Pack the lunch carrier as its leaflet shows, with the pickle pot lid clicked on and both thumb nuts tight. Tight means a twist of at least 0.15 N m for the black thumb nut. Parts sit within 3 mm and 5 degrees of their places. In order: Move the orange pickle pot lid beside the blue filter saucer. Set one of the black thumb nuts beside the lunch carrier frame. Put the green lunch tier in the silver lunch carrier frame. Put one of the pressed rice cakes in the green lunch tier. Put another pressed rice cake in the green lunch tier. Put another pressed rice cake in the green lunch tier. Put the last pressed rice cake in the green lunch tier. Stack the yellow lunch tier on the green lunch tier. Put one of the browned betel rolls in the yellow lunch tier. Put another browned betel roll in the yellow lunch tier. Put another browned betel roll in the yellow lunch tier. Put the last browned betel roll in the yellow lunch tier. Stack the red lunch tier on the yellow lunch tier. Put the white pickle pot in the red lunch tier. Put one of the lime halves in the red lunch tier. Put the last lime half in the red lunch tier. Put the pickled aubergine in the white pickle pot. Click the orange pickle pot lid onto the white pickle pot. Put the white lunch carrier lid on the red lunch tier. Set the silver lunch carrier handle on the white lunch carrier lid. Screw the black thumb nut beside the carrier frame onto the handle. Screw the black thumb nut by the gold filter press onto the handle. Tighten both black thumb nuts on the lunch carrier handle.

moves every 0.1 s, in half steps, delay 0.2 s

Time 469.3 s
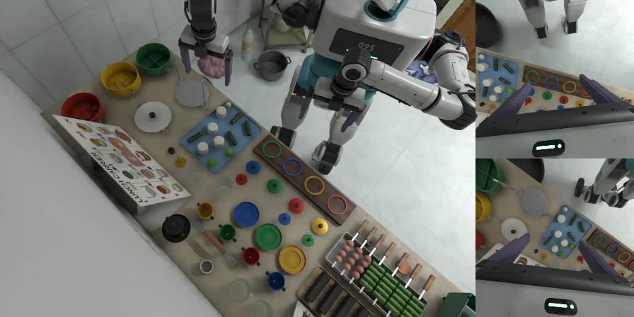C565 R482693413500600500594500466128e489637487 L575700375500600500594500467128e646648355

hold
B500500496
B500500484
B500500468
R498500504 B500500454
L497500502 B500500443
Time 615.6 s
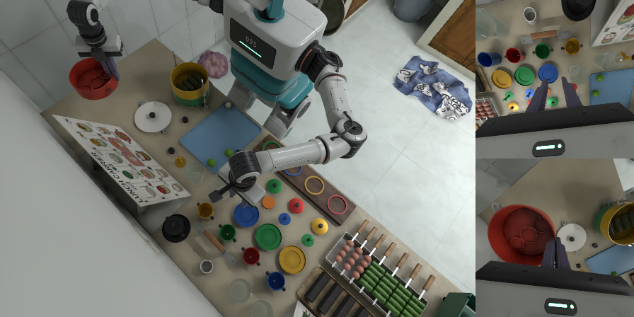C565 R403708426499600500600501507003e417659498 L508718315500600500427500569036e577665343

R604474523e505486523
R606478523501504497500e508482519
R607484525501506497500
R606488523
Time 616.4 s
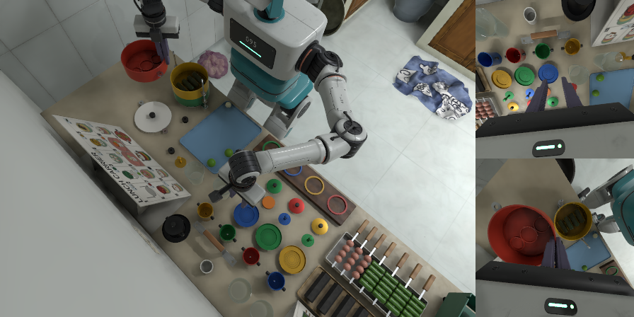C565 R449700437499600499600501498003e421651505 L508718315500600500427500569036e577665343

R606502523502504499500e519462478
R600514521502504499500e518468473
R586528518499504498500
R551538512
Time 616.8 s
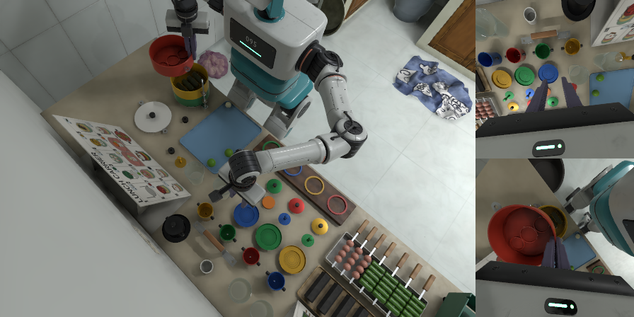C565 R472702443499600500600501495003e425643500 L508718315500600500427500569036e577665343

R518542502
R503528498
R502508499502500499500
hold
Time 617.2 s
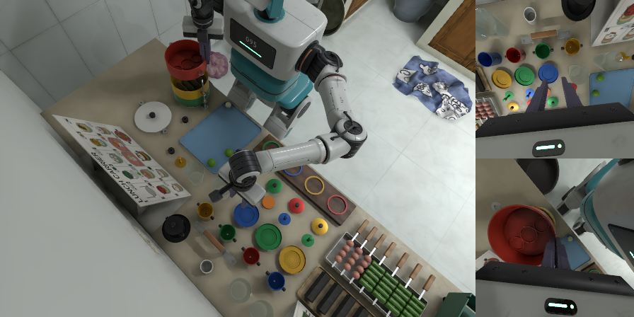C565 R478709444500600500600500494003e425643497 L508718315500600500427500569036e577665343

R500500500
hold
hold
hold
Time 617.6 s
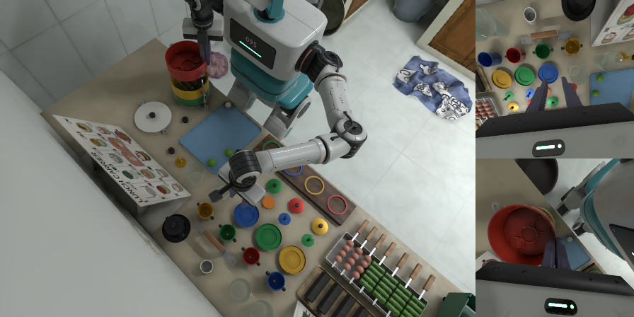C565 R478710444501600500600499494003e425643497 L508718315500600500427500569036e577665343

R500498500499500503500
hold
hold
R499516498
R499532498
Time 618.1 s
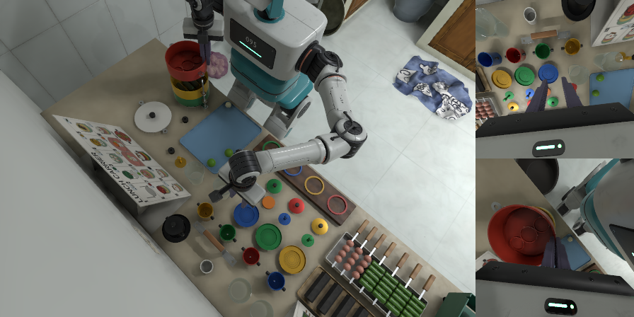C565 R478710444500600500600500494003e425643497 L508718315500600500427500569036e577665343

R500530500
R500520500
R498516501
R500512500
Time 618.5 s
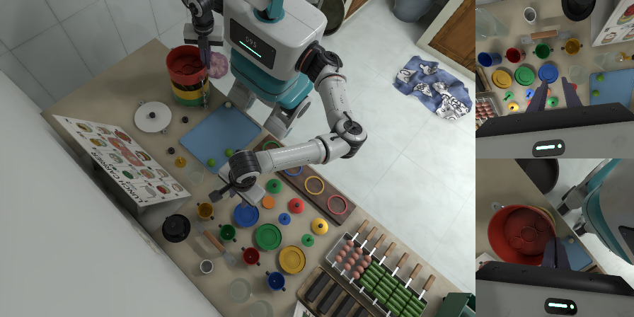C565 R478716444500600500600500494003e424645496 L508718315500600500427500569036e577665343

R500506500
hold
hold
hold
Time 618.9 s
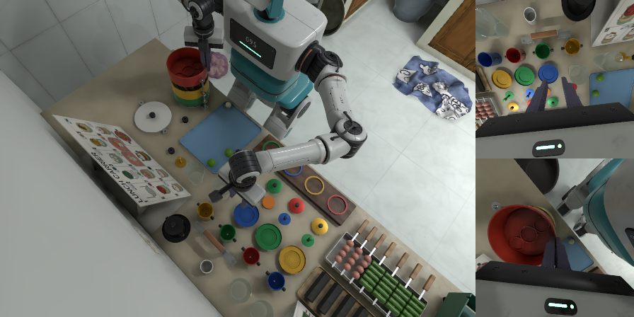C565 R478718444500600500600500494003e423646495 L508718315500600500427500569036e577665343

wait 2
R500516500e501498497
R500530500e497504492
R498530501e496508493
R500522500e497506495
R501518502e498504494
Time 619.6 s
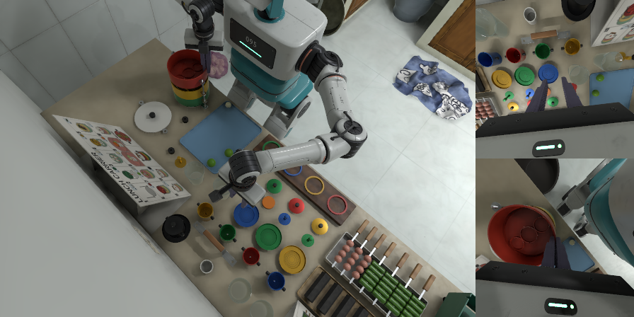C565 R478722444500600500600500494003e423647494 L508718315500600500427500569036e577665343

R500514500e498504494
Re498502497
R498502501500500500514
hold
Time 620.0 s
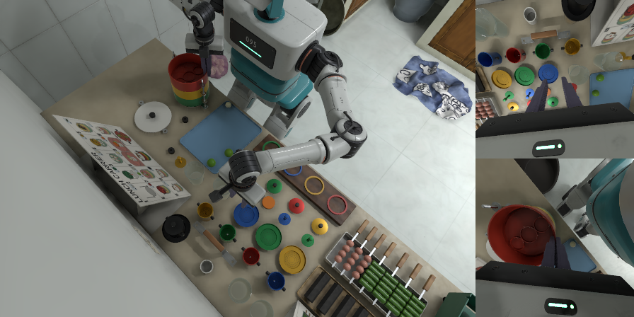C565 R478726444500600500600500494003e422648493 L508718315500600500427500569036e577665343

R500502500
hold
hold
hold
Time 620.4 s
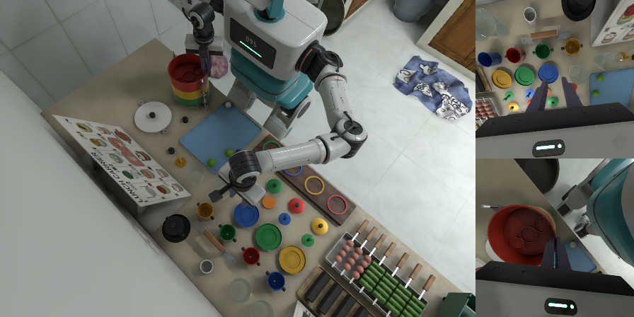C565 R478726444500600500600500494017e422648493 L508718315500600500427500569036e577665343

hold
hold
R500480500
R500460500
R500448500
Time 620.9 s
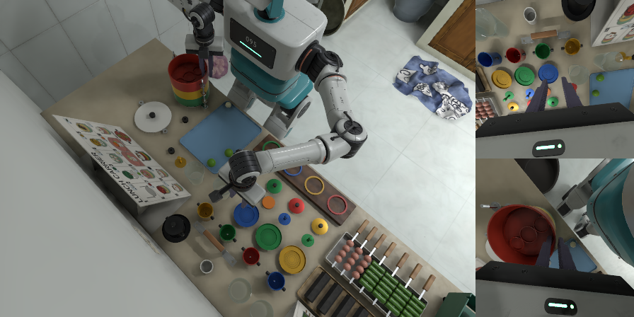C565 R478724444500600500600500494017e422648494 L508718315500600500427500569036e577665343

R500444500
R500452500e512478511
R500466500
R500482500
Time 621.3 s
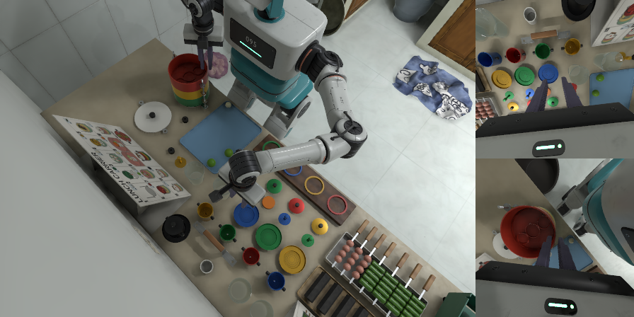C565 R478713444500600500600500494017e424644497 L508718315500600500427500569036e577665343

hold
hold
hold
B500500495
B500500483
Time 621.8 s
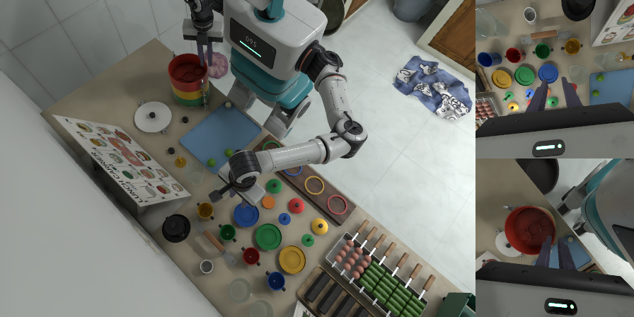C565 R478711444500600500600500494017e425643497 L508718315500600500427500569036e577665342

B500500466
R499500503 L497500502 B500500451
B500500441
L498500501 B500500437
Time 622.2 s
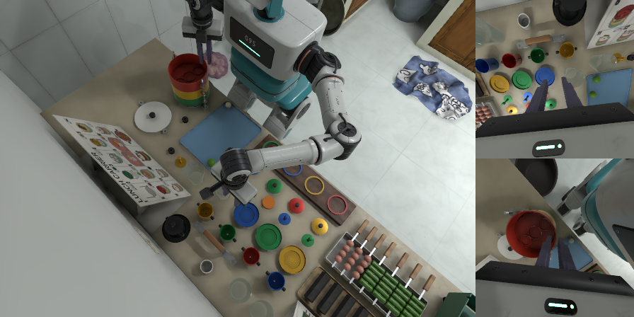C565 R476711449500600500599500487017e428643508 L497718318499600500433499574036e565665340

B500500440
B500500448
B500500461
B500500478
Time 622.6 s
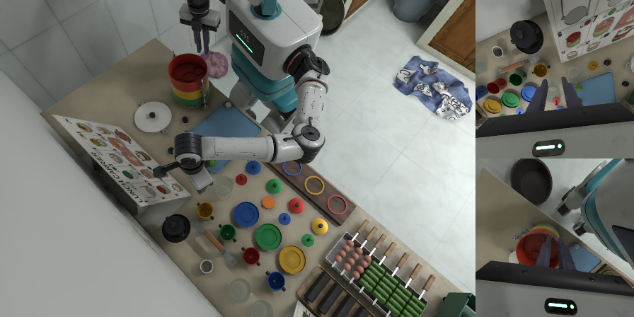C565 R474711462500600500595500469017e437643529 L469718330500600500448500585036e541665338

hold
R501500497 L503500498
hold
hold
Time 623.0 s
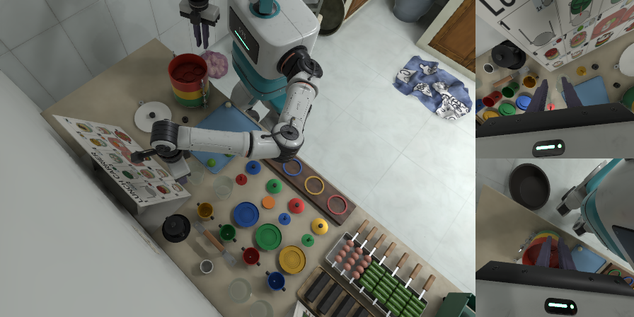C565 R474711466500600500593500463017e440643532 L462718334500600500452500588036e536665338

hold
L500500500
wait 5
R494488499500502500500 L501488494498500501519
R485476495500506500519 L503474486498500504500
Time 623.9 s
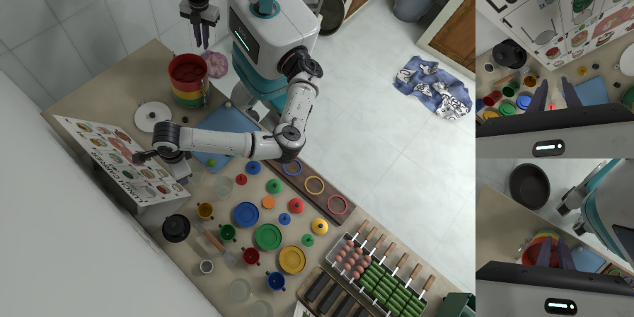C565 R474711465500600500593500463017e440643532 L462718334500600500452500588036e536665338

R460470490500510500500 L514472460496500508500
R435472485500512500500 L523480430494498509500
R415480480500516500500 L528490408493498512500
R404488477500518500500e493512500 L532496400493500512500
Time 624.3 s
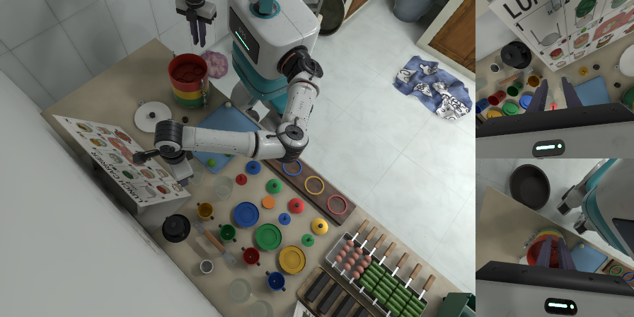C565 R467705464500600500591500458017e439644534 L464713327496600497452500588041e541664337

R403496476501518502500e493508493 L534502396492500513500
R404500477499516503500e491510487 L533506397492498513500
R401502477499516503500e489512483 L533512397492498513500
R398504476501518502500e489510476 L531518398492500513500
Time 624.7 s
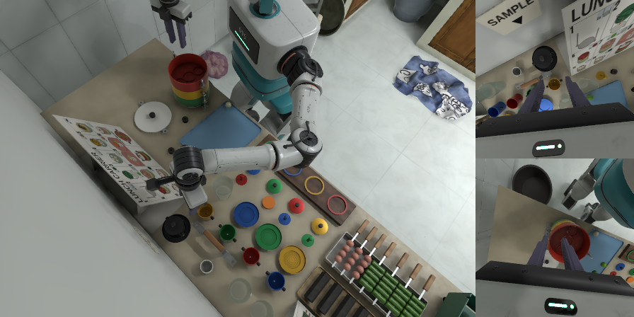C565 R447703459501600500585500447036e437647532 L471713305486599492452500587055e550667334

R400508475501518502500e487510470 L532530403492500513500
R400510475499518503500e488512467 L529542406492498513500
R400516475499518503500e489512462 L525558419492498513500
R403524476499518503500e489516462 L520574432492498513500
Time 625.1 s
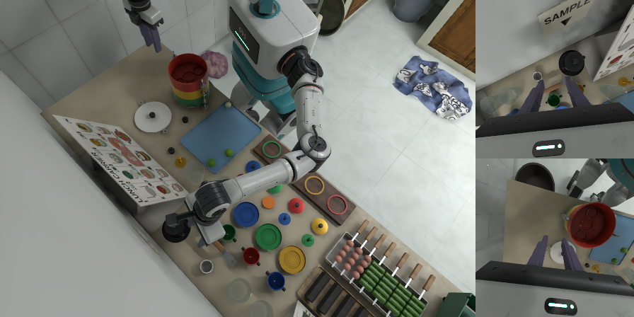C565 R424704454501600500577499436036e434649526 L478718283477596487451500587055e555671333

R411536477499518503500e488520460 L515586450492498513500
R427548481499516503500 L508588468492500513500
R456550488499510503500 L502574484495500511500
R484544494499506503500 L499552496
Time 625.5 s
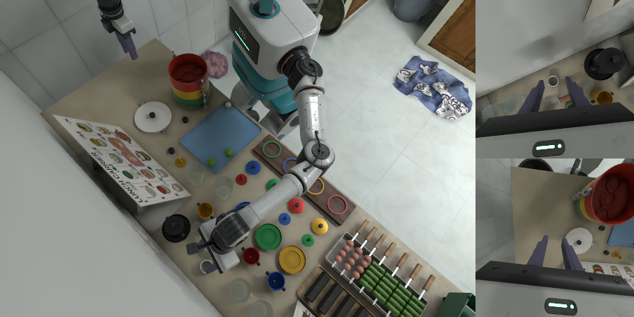C565 R404711449501600501567500426036e432654517 L483735270468593482450500587055e561680332

R496526498 L498526501
R499510498498500501500 L499508503498500501500
hold
L500500500
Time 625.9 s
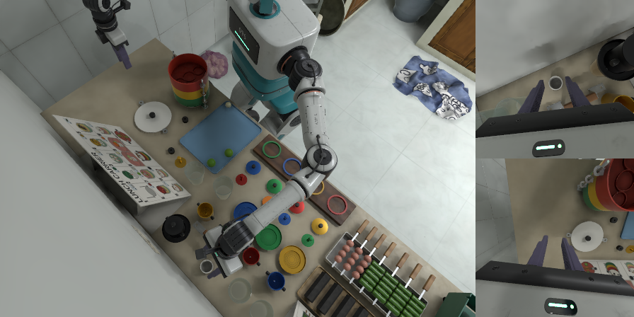C565 R400718448500600500564500423036e430657517 L482745268465591480450500587055e563682332

hold
L500500500
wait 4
L501518502
L501534502
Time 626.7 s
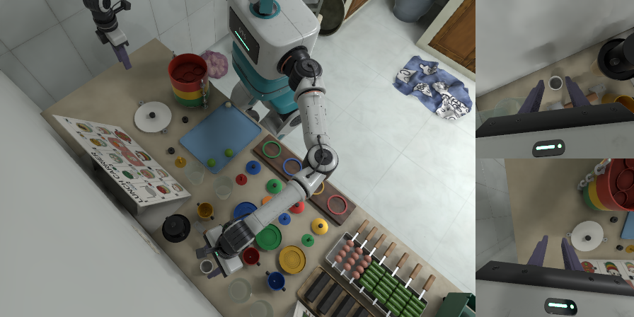C565 R400718448500600500564500423036e430657517 L483745268465591480450500587055e563682332

L501540502
L500536500
L500528500
L500520500
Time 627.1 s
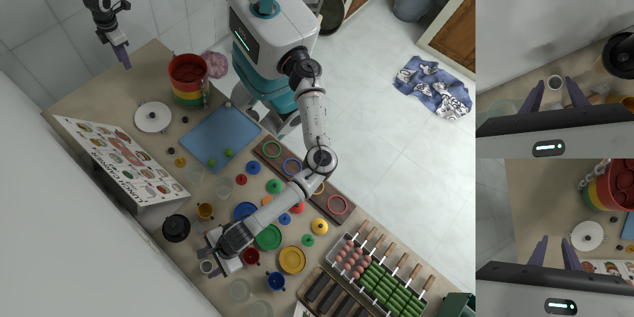C565 R400718448500600500564500423036e430657517 L483752269465591480450500587055e563685332

L500510500
hold
hold
L500500500500500500479
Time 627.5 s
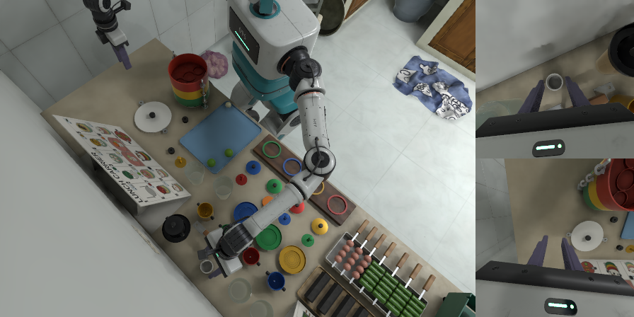C565 R400718448500600500564500423036e430657517 L483756269465591480450500587055e563686332

hold
hold
hold
hold
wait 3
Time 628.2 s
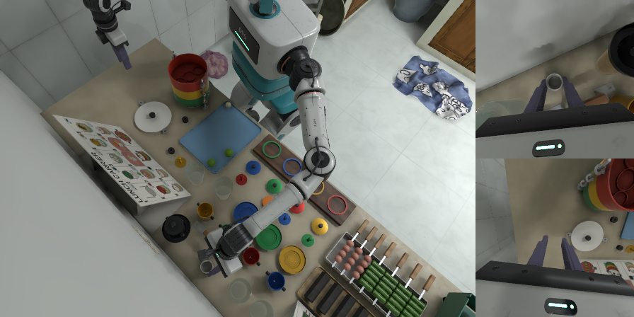C565 R400718448500600500564500423036e430657517 L483756269465591480450500587040e563686332

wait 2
L501472502
L499442506500502500500
L498418518
L496408534502504499500e516468502
L494410552502506499500e521470503
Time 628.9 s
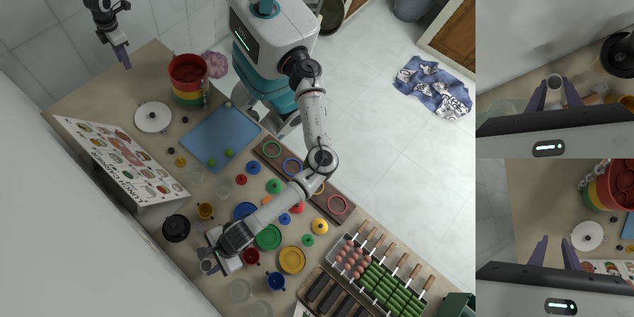C565 R400718448500600500564500423036e430657517 L482744271464591480451500587040e565683332

L490420569502506499500e521476503
L491432580502504499500
R500498500 L487442590502506499500
L488450594502506499500
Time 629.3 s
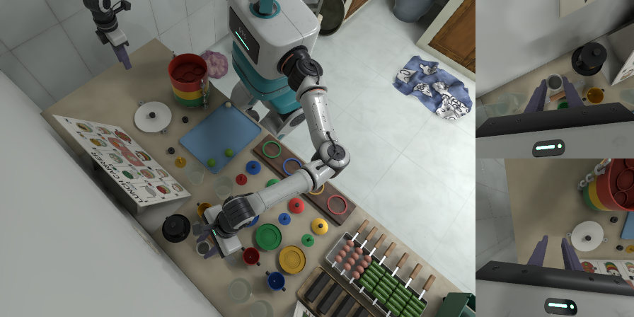C565 R400718448500600500564500423036e430657517 L481726285464591481454500589040e570677333

L487458600502506499500
L486464603502506499500
L484468604
L486474605503506501500
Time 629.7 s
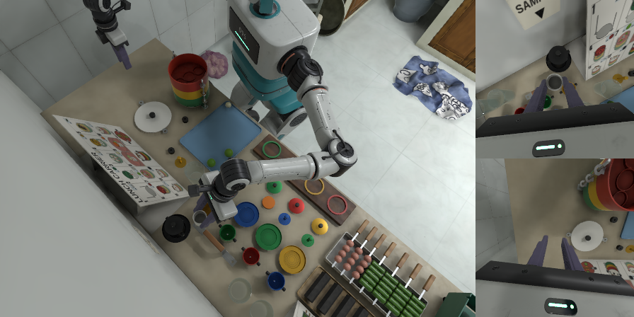C565 R400718448500600500564500423036e430657517 L478716306463591482458501591040e573676333

L486476605503506501500
L485480608502506499500e481478500
L485482608502506499500
L485484608502506499500
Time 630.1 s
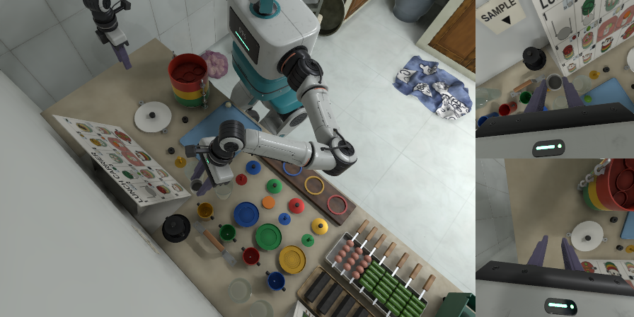C565 R400718448500600500564500423036e430657517 L475711330463591484461501592040e571673333

L485486608502506499500
L485488608502506499500
L486488605503506501500
L486490605503506501500e447464511
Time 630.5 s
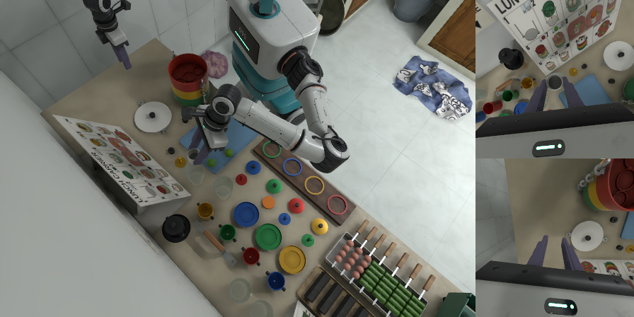C565 R400718448500600500564500423036e431657517 L472707354463592485465501594040e562668334

L485492608500506500500
L485494608500506500500
L487496607502506499500
L487496607503506501500
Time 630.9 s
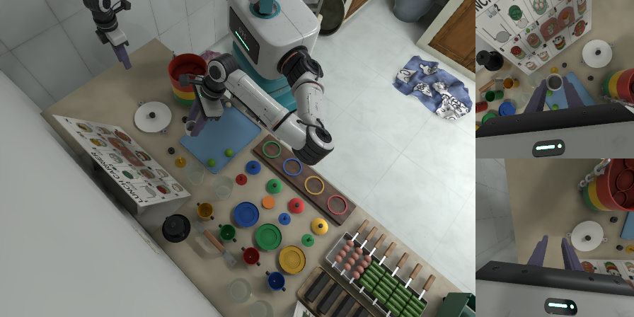C565 R400718448500600500564500423036e430657517 L468705377462591487469501595040e548660337

L485494608501506502500
L485496608e424458548
L487498607502506499500e426458556
L487498607502506499500e430464561
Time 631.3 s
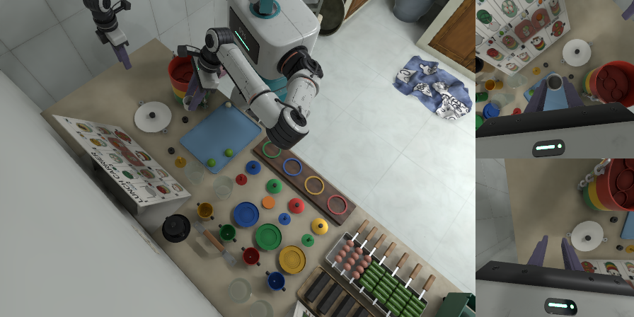C565 R400718448500600500564500423036e431657517 L465704401461591488472501596040e531651346

L484498606501506502500e430470568
L484500606501506502500e434474575
L487502607501506502500e439476578
L487508604501506502500e445482580
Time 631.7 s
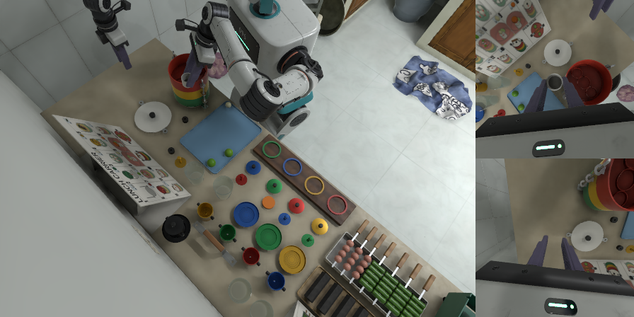C565 R400718448500600500564500423036e431657517 L462704425461592490476501597040e515643362

L488516594e451490575
L492528560503504501500e467502548
L496534527
L498524508
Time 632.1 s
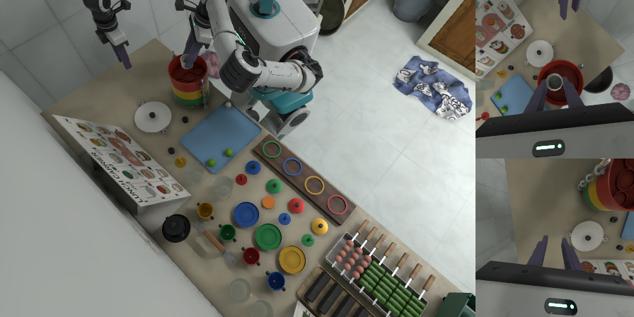C565 R400718448500600500564500423036e430657517 L460708444460591491479501598040e504641377

hold
hold
L501500497
hold
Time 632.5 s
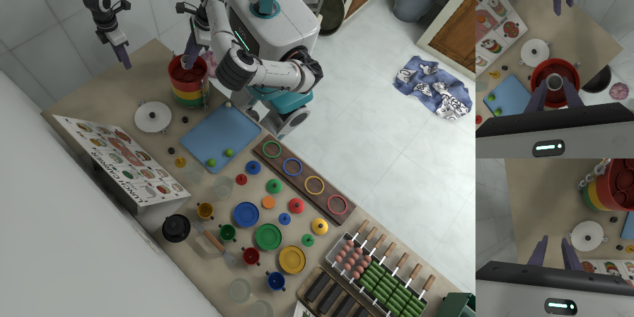C565 R400718448500600500564500423036e430657517 L460711446460591492480500598040e503642378

hold
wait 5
L500520500
L501540497497500499500
L501552497
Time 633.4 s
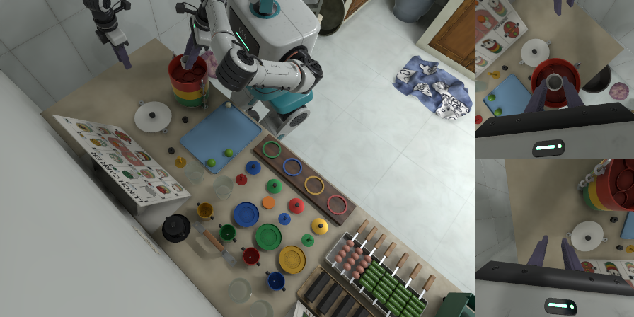C565 R400718448500600500564500423036e430657517 L460711445460591492480499598040e503643378

L500552500500500500500
L500544500
L500532500
L500524500
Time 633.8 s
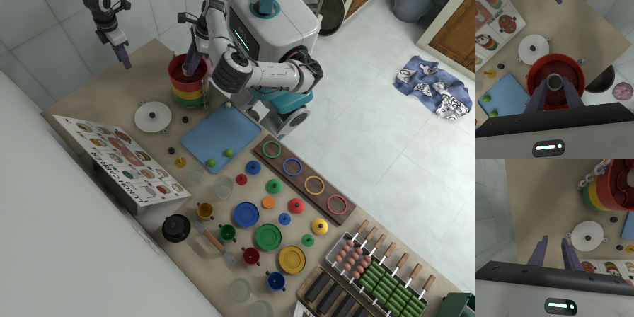C565 R400718448500600500564500423036e430657517 L460723445460591491480501598040e500647378

L500516500
L502508499
L500504500500500500510
L500500500500500500507
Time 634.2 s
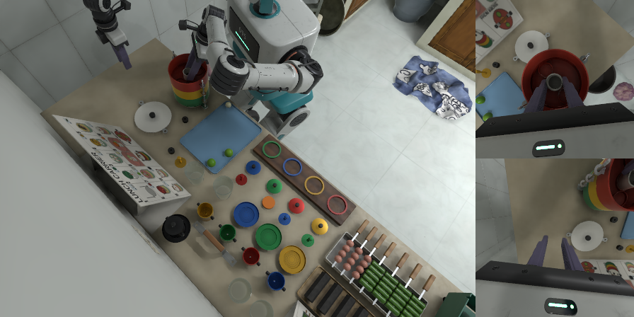C565 R400718448500600500564500423036e430657517 L460727445460591492480500598040e499648378

L500500500
hold
hold
hold
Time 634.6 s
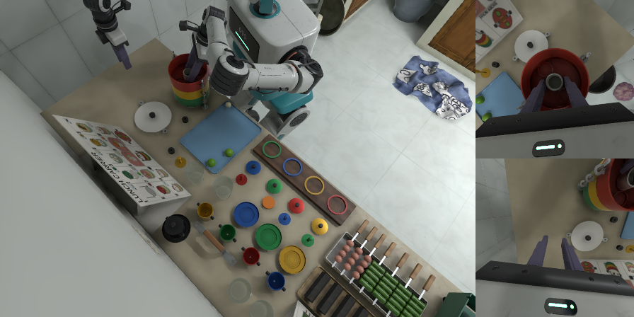C565 R400718448500600500564500423036e430657517 L460728445460591492480500598050e499649378

hold
hold
L500470500
L501440497
L505426485502498499500
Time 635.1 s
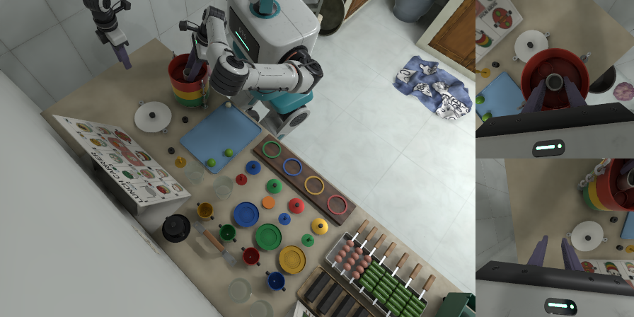C565 R400718448500600500564500423036e430657517 L460727445460591492480500598047e500648378

L510428465502496496500
L516452434504494492500
L526482409505492489500
L530500396506492487500
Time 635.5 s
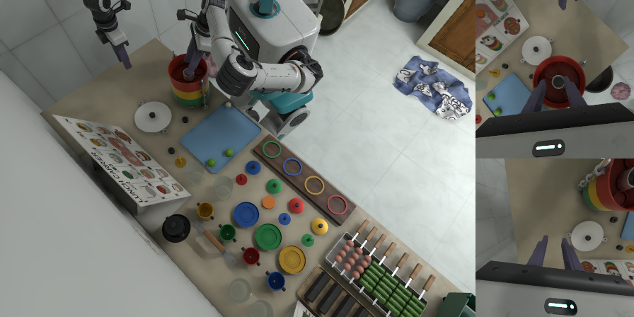C565 R400718448500600500564500423036e430657517 L461711439462592492478499598047e507644369

L529502395506490487500
L529502395504490488500e573526428
L530504396504490488500e573526440
L530508396503490486500e574530444
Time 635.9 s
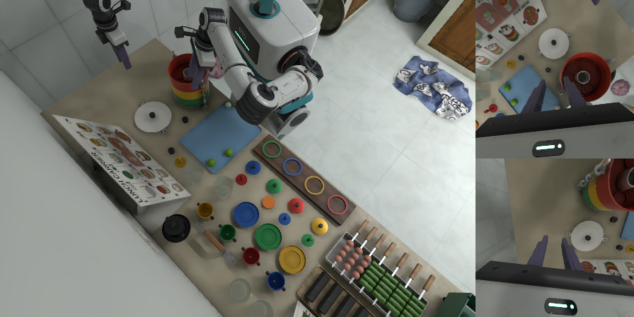C565 R400718448500600500564500423036e430657517 L467711416471596495471497596047e522650351

L529514395503490486500
L528522398504490488500
L528530400504490488500
L527540403501490487500
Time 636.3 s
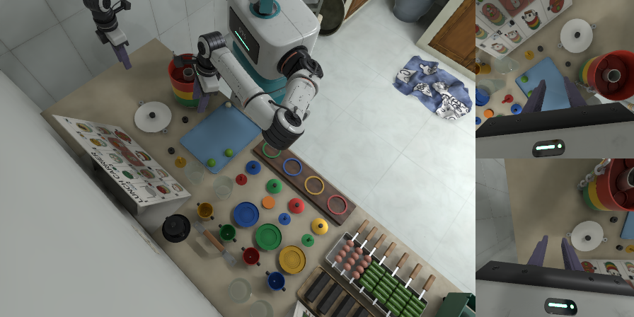C565 R400718448500600500564500423036e430657517 L474713393481598497464496593047e539659339

L526550409501490487500
L522566421501490487500
L519580435501490487500
L515590454501490487500e514528493
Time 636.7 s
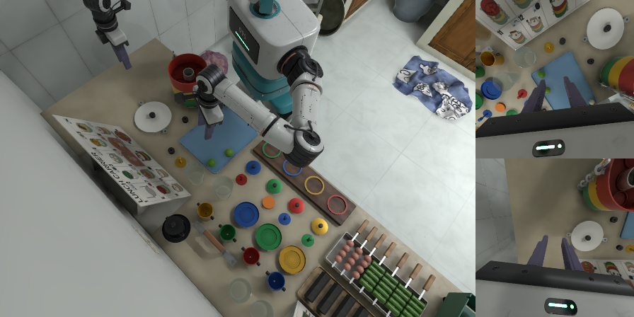C565 R400718448500600500564500423036e430657517 L480723373490600498457497590047e550668334

L510590472502490489500
L505574485
L501554494501498497500
L502528499499498498500
